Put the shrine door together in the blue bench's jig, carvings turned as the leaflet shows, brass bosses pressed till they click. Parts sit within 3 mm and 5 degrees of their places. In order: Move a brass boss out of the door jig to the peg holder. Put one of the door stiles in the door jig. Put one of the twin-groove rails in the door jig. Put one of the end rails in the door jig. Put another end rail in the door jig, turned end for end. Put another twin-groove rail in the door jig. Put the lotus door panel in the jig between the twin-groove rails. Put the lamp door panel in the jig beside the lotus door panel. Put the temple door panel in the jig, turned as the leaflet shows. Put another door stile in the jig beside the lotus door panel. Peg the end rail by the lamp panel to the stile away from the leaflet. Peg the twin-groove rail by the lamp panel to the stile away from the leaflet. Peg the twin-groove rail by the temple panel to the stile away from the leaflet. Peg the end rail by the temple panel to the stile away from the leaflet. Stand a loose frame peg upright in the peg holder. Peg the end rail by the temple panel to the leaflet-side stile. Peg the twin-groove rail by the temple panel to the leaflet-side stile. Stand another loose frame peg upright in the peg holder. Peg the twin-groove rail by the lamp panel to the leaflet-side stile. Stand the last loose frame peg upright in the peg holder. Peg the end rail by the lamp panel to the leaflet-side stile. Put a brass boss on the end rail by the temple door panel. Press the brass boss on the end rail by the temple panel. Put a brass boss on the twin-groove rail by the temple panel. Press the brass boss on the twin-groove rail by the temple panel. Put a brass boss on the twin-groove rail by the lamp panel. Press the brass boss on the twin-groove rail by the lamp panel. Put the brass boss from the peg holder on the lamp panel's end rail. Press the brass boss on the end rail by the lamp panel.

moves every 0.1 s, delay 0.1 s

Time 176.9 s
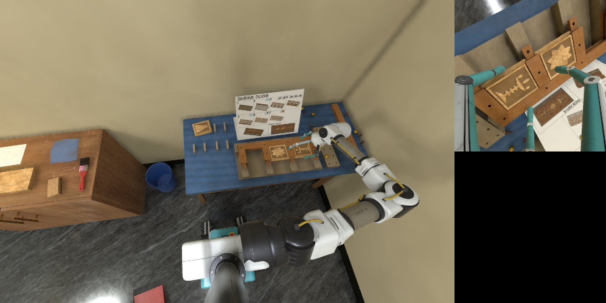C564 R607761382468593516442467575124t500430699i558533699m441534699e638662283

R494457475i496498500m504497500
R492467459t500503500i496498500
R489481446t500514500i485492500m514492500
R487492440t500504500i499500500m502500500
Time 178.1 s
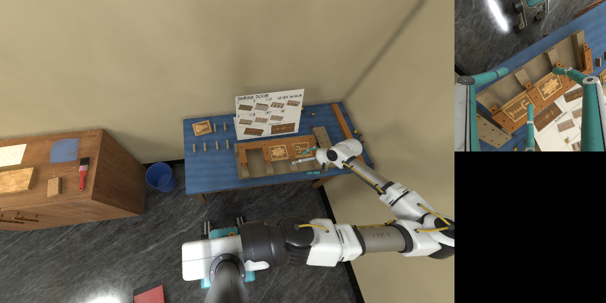C564 R602749351468593515442467575112t500437700i554531699m446531700e643647256

hold
B501500504
B503499514
B507499528
B510498543
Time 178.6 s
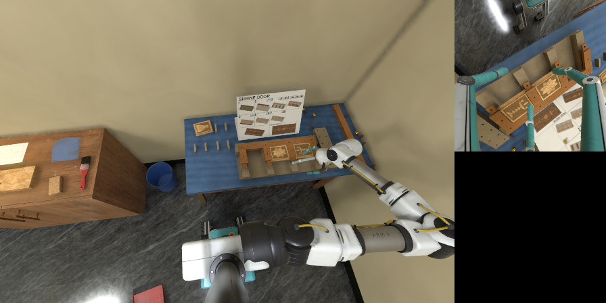C564 R602749352467593516442467574112t500437700i554531699m446531700e643647260

B513498555
R498499500 B515498564
B517498570
B517498572
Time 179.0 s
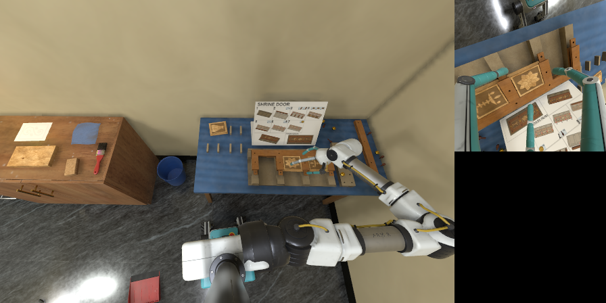C564 R601749351467593515442467575112t500437700i554531699m446531700e642647261

B517498571
B516498566
B514498558
B511498547
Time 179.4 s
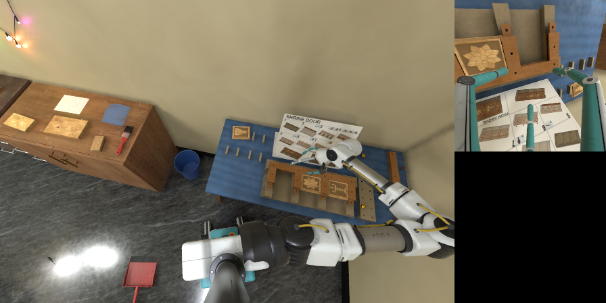C564 R601750351468593515442468575112t500437700i554531699m446531700e642647259

B508499533
B504499518
hold
hold
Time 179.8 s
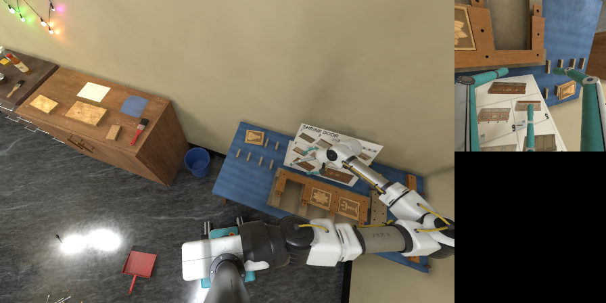C564 R602749351468593515442468575112t500437700i554531699m446531700e643646255

hold
hold
hold
R489498505501495499500
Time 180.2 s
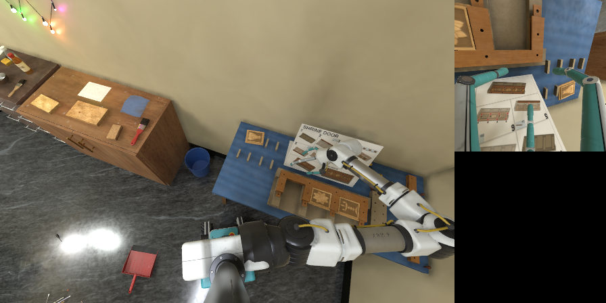C564 R602749351468593515442467575112t500437700i554531699m446531700e643647256

R477498512501488497500
R460498522502479495500
R448499530502473493500
R440499534503469493500
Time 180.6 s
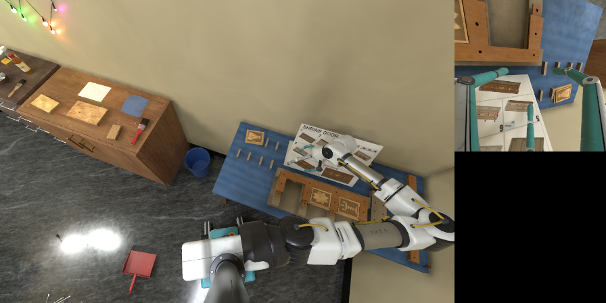C564 R593749356469594512430469564112t500437700i554531699m446531700e642652267

R438499537503467492500
R439501540503466492500
R440504542503466492500
R445509546504466492500e464531570
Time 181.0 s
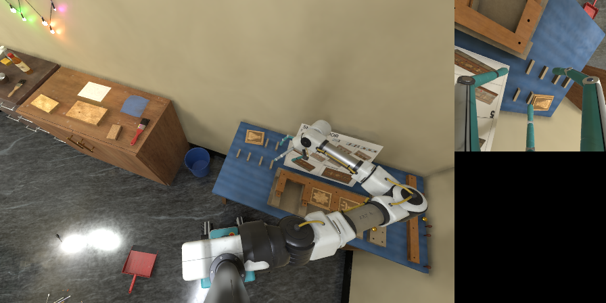C564 R573750368474597503408475531112t500437700i554531699m446531700e635665290

R449513549504466492500e458527568
R454517552504466492500e451524567
R457520554503466492500e446522563
R460522555504467492500
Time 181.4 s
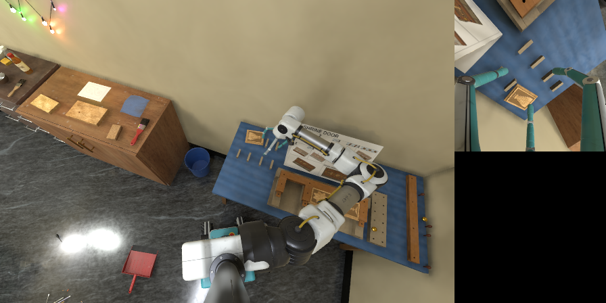C564 R557755385483598498402482490112t500437700i554531699m446531700e619674314

R461523554504467492500
R463525553504465492500
R464528551504465491500
R470531543504468492500
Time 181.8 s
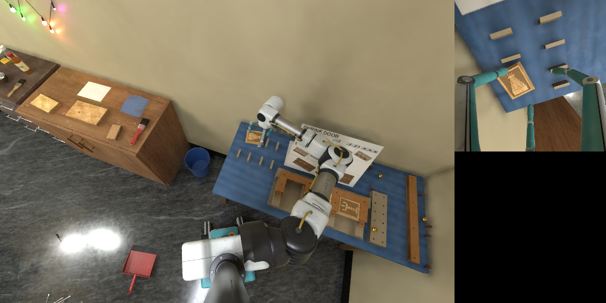C564 R545764403492600496413491452112t500437700i554531699m446531700e596680331

R476532534504473493500
R485532521504480495500
R492529511503486497500
R497519504503492498500
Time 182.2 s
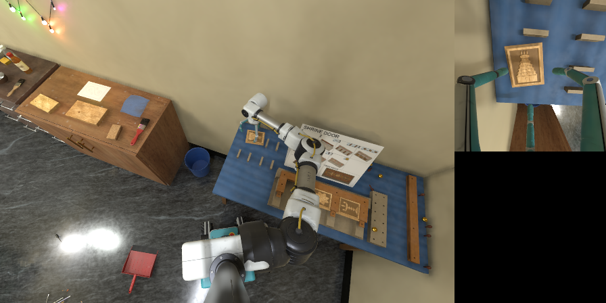C564 R538775414501600498431499427112t500437700i554531699m446531700e581684337

R499509501
hold
hold
hold
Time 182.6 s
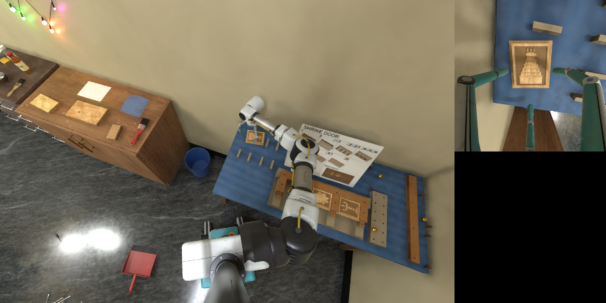C564 R538779416502600500435501424112t500437700i554531699m446531700e580685337

hold
hold
R499505498
R499511498
R499515498
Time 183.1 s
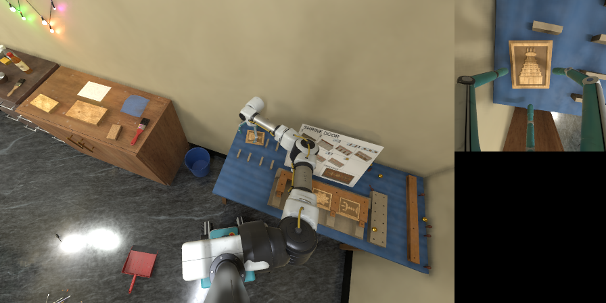C564 R538781415502600500435501424112t500437700i554531699m446531700e580686337

R500514499e493504501
R500509499
hold
hold
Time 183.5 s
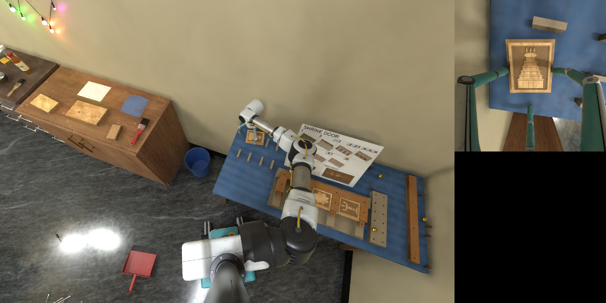C564 R538785415502600500435501424112t500437700i554531699m446531700e578687337

Rt500503500i498498500m502498500
Rt500508500i493496500m507496500
Rt500512500i490494500m510494500
Rt500512500i498499500m510494500
Rt500499500i501500500m510494500
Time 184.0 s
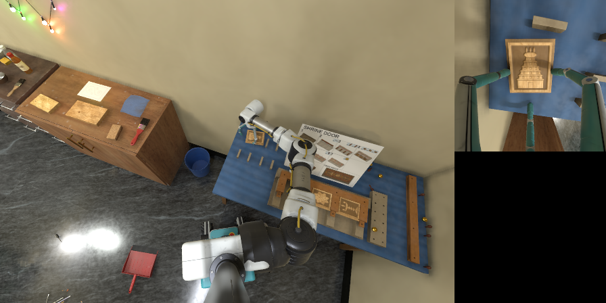C564 R538785415502600500435501424097t500445700i550530699m454526700e578687337

Rm510494500
Rm510494500
Rm510494500
Rt500508500i491494500m506497499
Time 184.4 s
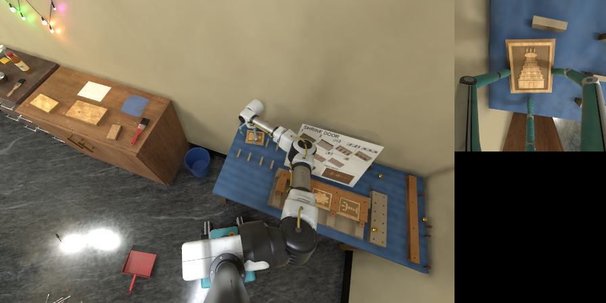C564 R538785415502600500435501424090t500443700i551530699m467519700e578687337

Rt500509500i490493500m504498499
hold
hold
R498489499
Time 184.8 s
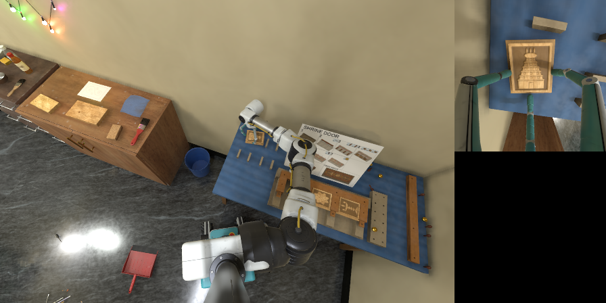C564 R538785415502600500435501424083t500447700i550530699m472516699e578687337

R498477499
R499460499t500511499i488491499m505497499
R500448498t500512499i488490499m507496498
R500439498t500513499i486488499m508495498
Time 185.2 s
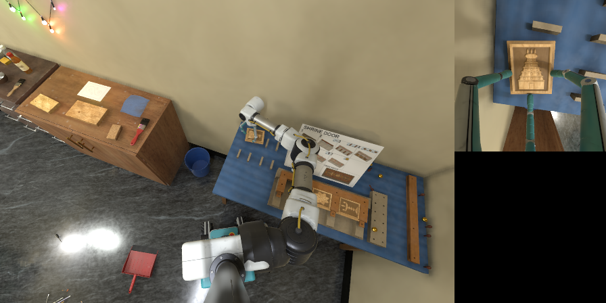C564 R538775415502600500435501424076t500449699i546531699m476514698e582683337

R499433498t500513499i486485499m506497499
R497430494t500514498i484483498m505497499e512468504
R495433487t500515498i483482498m506497498
R489445472t500516498i481480498m508496498
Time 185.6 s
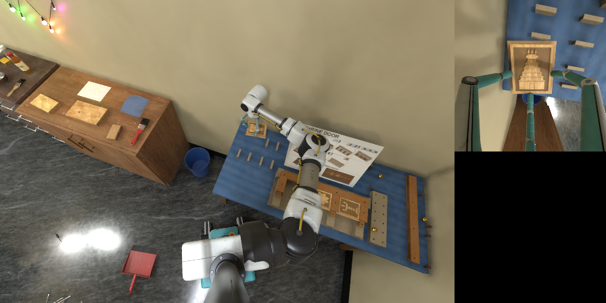C564 R537755414502600500435502424074t500450699i546531699m478513697e586676337

R483462455499500500500t500517498i480479497m509495497
R478478443t500519498i479478497m510494497
R477490439t500520498i477477496m511494497
R480496447t500521498i476476496m512493497
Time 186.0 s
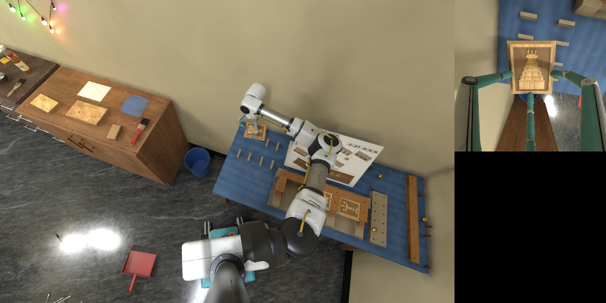C564 R531742398502600501435502424073t500450699i546530699m479512697e596670333

R484499460
R490499476
Ri476475496
hold
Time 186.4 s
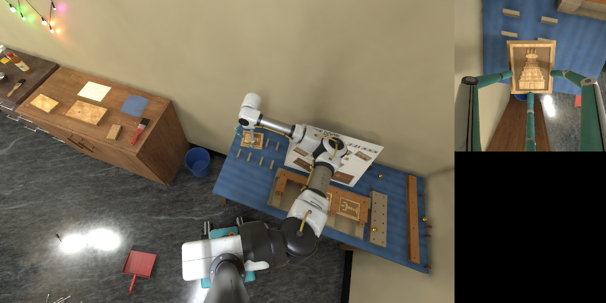C564 R527742388502600500435501424073t500450699i546530699m480512697e599671332

hold
hold
Ri476474496m511494497
hold
hold
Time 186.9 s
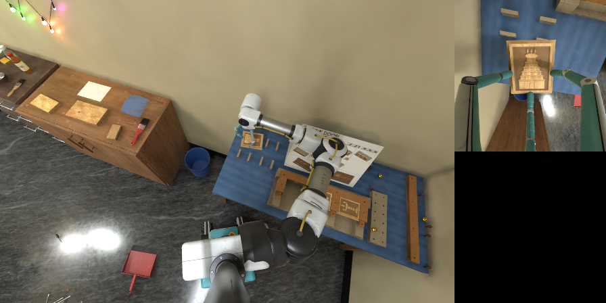C564 R527743387502600500435501424073t500449699i548529699m481512697e599671332

R499499499
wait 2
B499498498
R499498499i476474495m509494497 B497490492
B493480482
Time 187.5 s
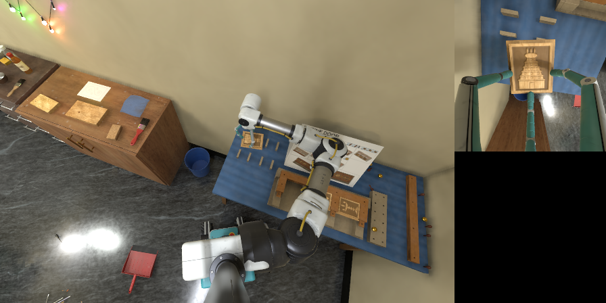C564 R528743387502600499435501424073t500449699i548529699m481512697e599671331

B488469472
B484460464
Rm508494497 B480452456
B477447450
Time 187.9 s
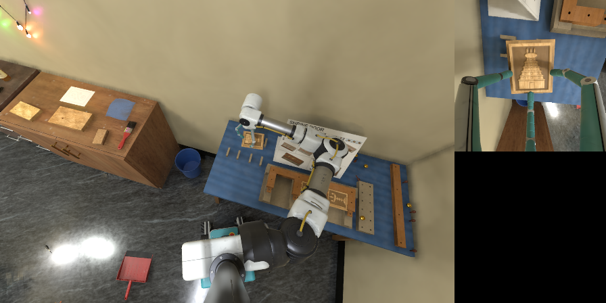C564 R531742388502600500435501424073t500449699i548528699m481512697e609671329

B475443446
R499498498t501522497m507495498 B474441444
B474440443
B474441444
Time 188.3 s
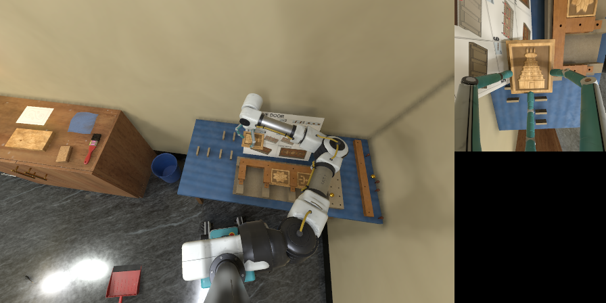C564 R528743387502600499435501424073t500449699i548528699m481512697e606671328

B475444446
B478448451
Rt501522497m506495498 B481454457
B484462465
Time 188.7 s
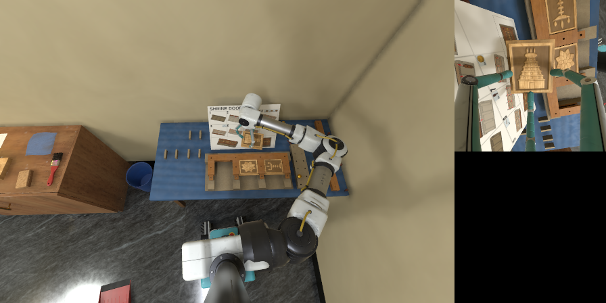C564 R526743387501600500435501424073t500449699i548528699m481512697e600671330

B488472473
B493482482
B497492492
Rt501522497m505495498
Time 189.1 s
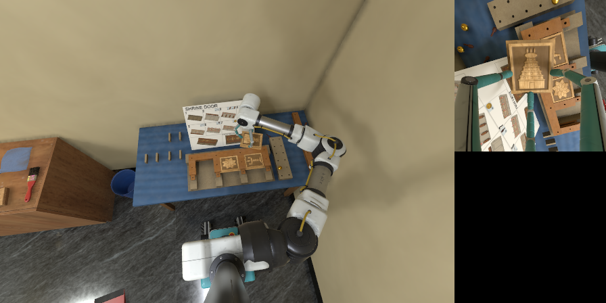C564 R524743387501600500435501424073t500449699i548528699m481512697e593671332

hold
R499498499500500499500
Rt501522498m504496499
hold
